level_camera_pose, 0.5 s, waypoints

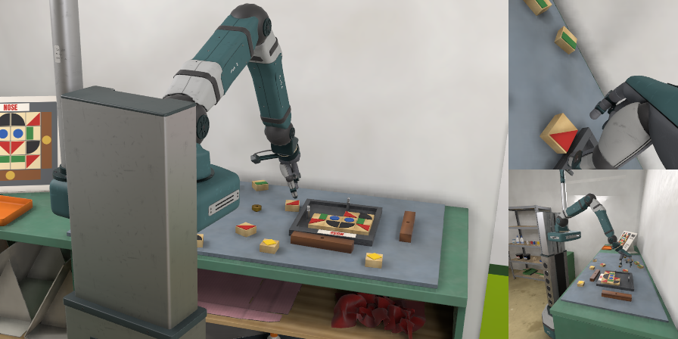R 130 747 1959, 27 96 -3, 11 0 99, 35, tips 15 12 125, 16 81 125, 6 43 74. Base. Camera 821, 1 33 94, 100 -2 0
R533687740527596497511500599035t500500500i500500500m500500500 B500500500

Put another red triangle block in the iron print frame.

R530697740527596498510500600035
